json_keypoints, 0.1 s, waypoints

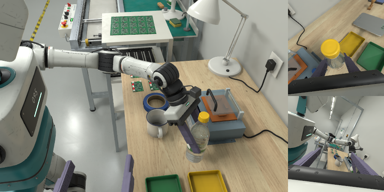R 331 -239 1186, 19 98 -7, 96 -17 24, 128. L 638 -80 1002, 42 -40 -81, -69 -73 0, 59. Camera 392 -528 1648, 9 73 -68, 99 -12 0
{"right": {"points": [308.2, -356.5, 1194.2, 259.8, -226.7, 1168.0, 401.4, -251.1, 1203.8]}, "left": {"points": [586.9, -31.9, 1099.1, 610.7, -108.8, 1001.6, 665.2, -51.0, 1001.7]}}

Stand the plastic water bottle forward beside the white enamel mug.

{"right": {"points": [307.7, -356.5, 1194.5, 259.3, -226.6, 1168.3, 400.8, -251.1, 1204.1]}, "left": {"points": [583.9, -31.4, 1113.4, 612.3, -104.2, 1016.3, 658.4, -55.3, 1016.4]}}
